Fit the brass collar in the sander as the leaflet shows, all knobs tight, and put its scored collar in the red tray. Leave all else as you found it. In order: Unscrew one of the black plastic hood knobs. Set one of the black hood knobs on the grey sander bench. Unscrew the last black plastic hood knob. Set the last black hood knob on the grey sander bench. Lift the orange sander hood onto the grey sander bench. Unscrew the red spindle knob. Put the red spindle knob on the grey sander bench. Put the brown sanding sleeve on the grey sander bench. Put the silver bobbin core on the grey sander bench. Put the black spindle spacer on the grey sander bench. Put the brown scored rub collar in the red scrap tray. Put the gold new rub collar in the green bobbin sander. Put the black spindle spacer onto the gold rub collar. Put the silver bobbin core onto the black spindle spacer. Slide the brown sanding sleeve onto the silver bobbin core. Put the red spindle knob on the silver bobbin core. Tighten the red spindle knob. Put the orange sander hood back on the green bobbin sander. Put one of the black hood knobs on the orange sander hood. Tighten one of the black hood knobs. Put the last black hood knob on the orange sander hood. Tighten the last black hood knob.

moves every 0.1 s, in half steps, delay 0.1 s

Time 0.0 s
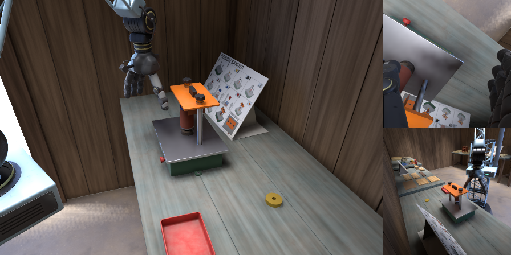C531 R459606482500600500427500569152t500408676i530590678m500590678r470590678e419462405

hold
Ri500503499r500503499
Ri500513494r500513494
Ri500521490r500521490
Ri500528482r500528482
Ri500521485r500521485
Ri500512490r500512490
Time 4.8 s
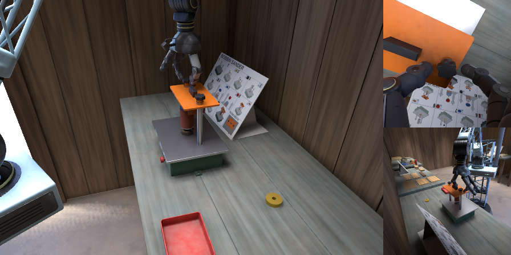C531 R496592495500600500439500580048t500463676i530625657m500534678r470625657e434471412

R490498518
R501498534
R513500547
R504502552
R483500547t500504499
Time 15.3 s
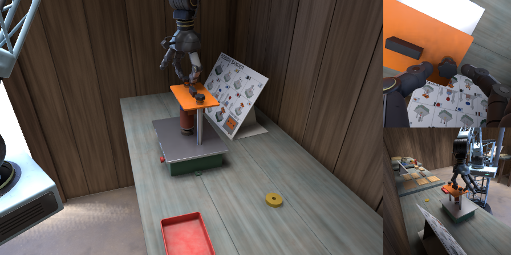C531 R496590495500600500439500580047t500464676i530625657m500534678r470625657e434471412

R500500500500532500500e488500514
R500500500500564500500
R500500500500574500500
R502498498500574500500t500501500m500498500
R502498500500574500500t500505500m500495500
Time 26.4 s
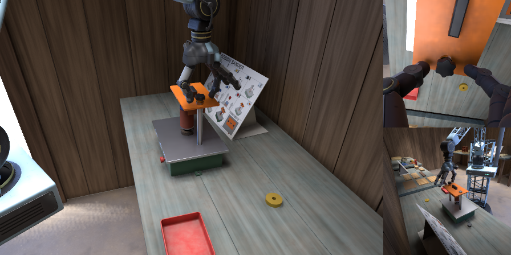C531 R508592456500600500589500545058t500458676i530622659m500539678r470624657e421464409

R514500510t500501500m500499500
R528500496t500506499i500501499m500492499r500499502
R541500480t500502500i500503497m500498500r500501500
R550498484t500503499m500498499
R551500503t500509498i500501499m500491498r500496503
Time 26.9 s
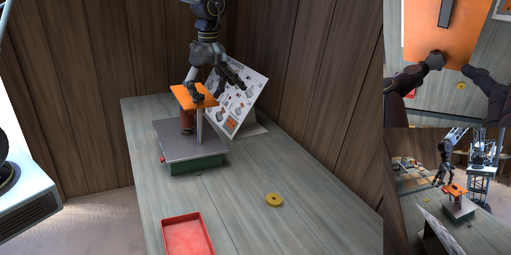C531 R516592455500600500589500545054t500458676i530621660m500535678r470625656e426466410

R536500527t500517496i500498502m500480494r500493506
R519500544t500521495i500494505m500475493r500491507
R498500555t500501500i500505496m500507502r500503497
R478500554t500492503i500505495r500511491
R463498536t500490503i500505496
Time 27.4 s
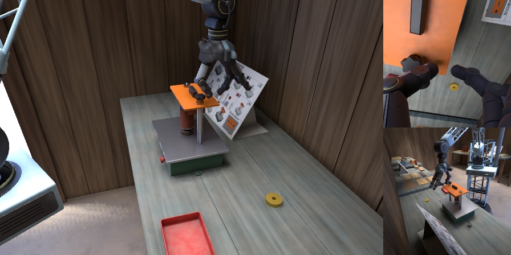C531 R519592465500600500589500545033t500471674i530620661m500527676r470616665e429471416

R454500517t500491503i500505496
R453500495t500491502i500503497r500505496
R463500471t500491502i500504496
R481500454t500492501r500501499
R500500445
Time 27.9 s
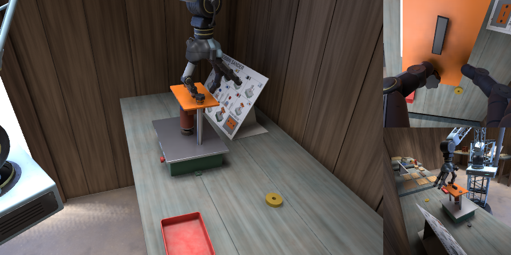C531 R509592463500600500589500545050t500461677i530624658m500534678r470625657e422466412

R523498448t500497500
R539498460
R548500481t500503499
R549500503t500505499
R538500525t500507499
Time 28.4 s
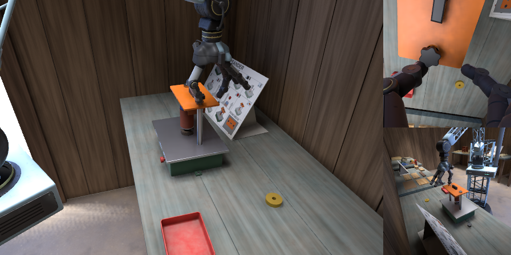C531 R518591455500600500589500545056t500455677i530625657m500534678r470625657e427467411

R521500543t500509499
R496500557t500510499
R473502563t500508499
R454504547
R450502520t500496501
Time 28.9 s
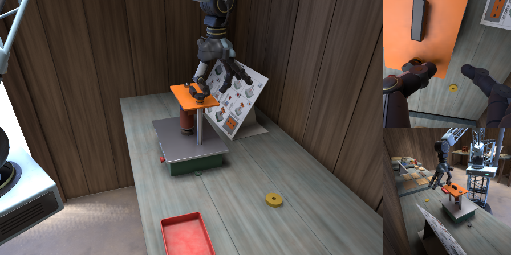C531 R517591467499600500589501546041t500470674i530625657m500534678r470625657e428470416

R456498490t500494501e466482491
R465498471t500494501
R482498458
R502498447t500495501
R527500448t500497501
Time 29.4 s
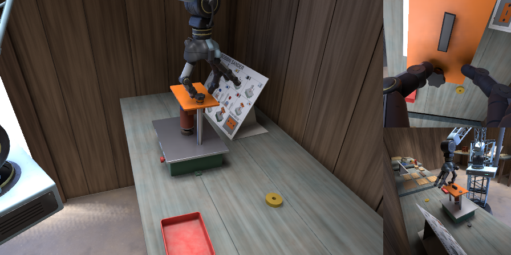C531 R509591460500600501589500545050t500461676i530625657m500534678r470625657e421465411

R544500457
R550500480t500504500
R547500503t500506499
R536500527t500507499
R523500545t500508499
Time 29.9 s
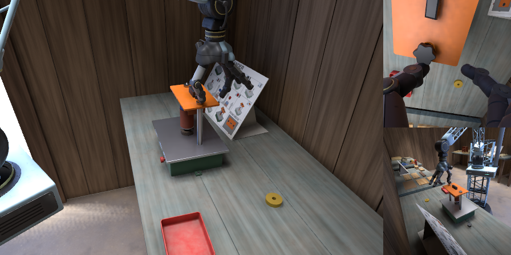C531 R520591456500600500589500546053t500458677i530625657m500534678r470625657e428468412

R501500559t500509498
R475502562t500505499
R456502545t500499500
R451500521t500495501
R457500494t500494502
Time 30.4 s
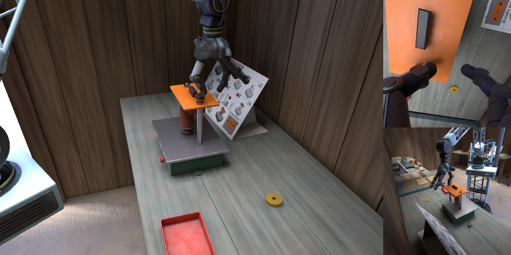C531 R514591468500600500589500546042t500469674i530625657m500534678r470625657e425469416

R466500473t500494502
R486498458500500500500t500494501
R501498451
R511500462t500497500
R511500482t500501500
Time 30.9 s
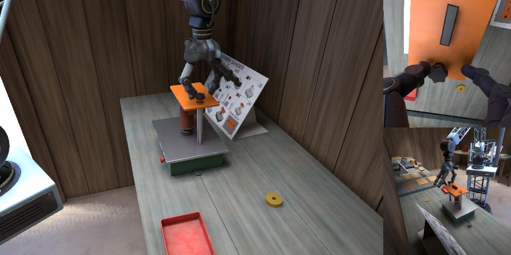C531 R509591459500600500589500545052t500459676i530625657m500534678r470625657e422465410

Rt500503500
R502500502t500504500
R506500499t500505499
R518500487t500506499
R535500475t500507499
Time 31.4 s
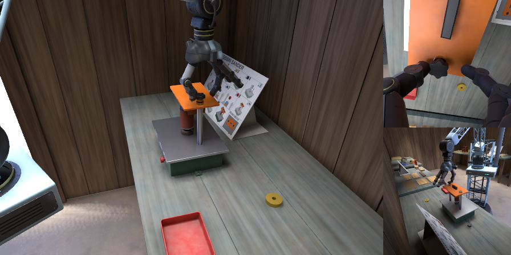C531 R510591457500600500589500545053t500458677i530625657m500534678r470625657e423465410

R546500481t500508499
R549500501t500510499
R538500525
R525500543t500509498
R502500554
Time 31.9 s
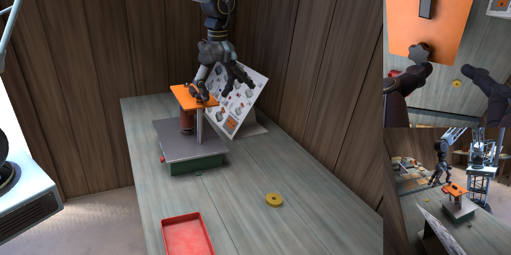C531 R521591458500600500589500546044t500467676i530625657m500534678r470625657e429469413

R482500555
R466500543t500498500
R457500527t500495501e471492508
R456500503t500493502
R461500484t500492502
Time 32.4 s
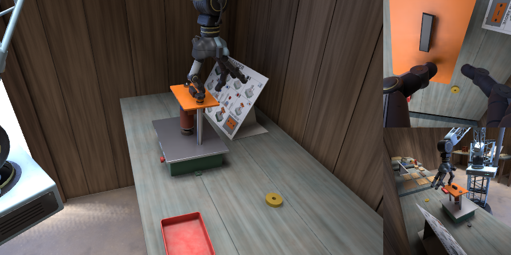C531 R512591467500600500589500546042t500469674i530625657m500534678r470625657e424468416

R479498465
R493498453t500494501
R514500445t500495501
R535500450
R546500471
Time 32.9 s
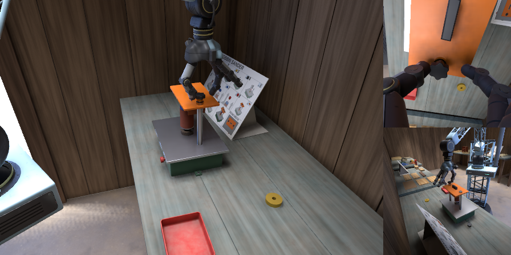C531 R511591456500600500589500545053t500458677i530625657m500534678r470625657e423465410

R547500493t500504500
R543500514t500506499
R533498533t500507499
R513500549t500508499
R494500557t500508499
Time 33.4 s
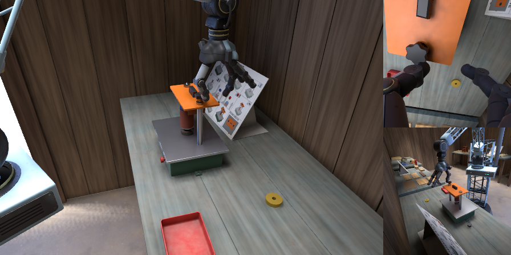C531 R522590458500600500589500546047t500464676i530625657m500534678r470625657e429469414

R492502552t500503499
R501502532
R491502524t500496501
R467500525t500496501
R448498518t500496501
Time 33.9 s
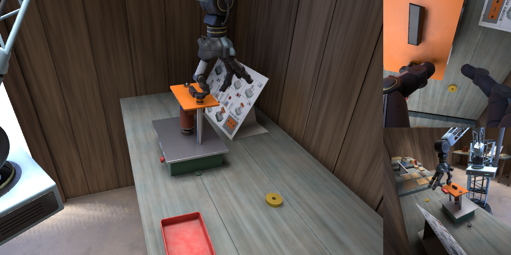C531 R517591469500600500589500546045t500466675i530625657m500534678r470625657e427471417

R445498498
R451498473
R461498457
R480498446
R496500446
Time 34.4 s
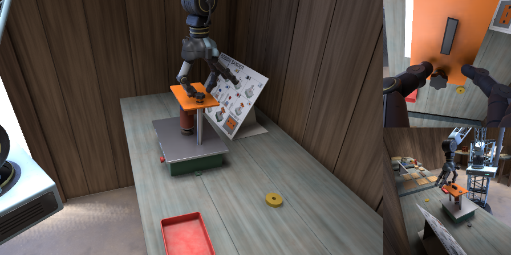C531 R506590461500600500589499546047t500464676i530625657m500534678r470625657e420464410

R503500465
R502500488
hold
hold
R500500498500532500500
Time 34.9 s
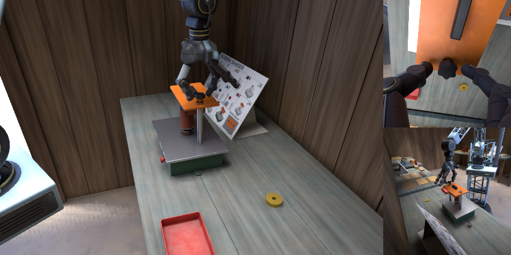C531 R506590457500600500589500545048t500464676i530625657m500534678r470625657e420463408

R500500500500564500500e485506520
R500500500500576500500
R500500500500576500500
R502498500502576500500
R500500500500574498500t500502500m500499500
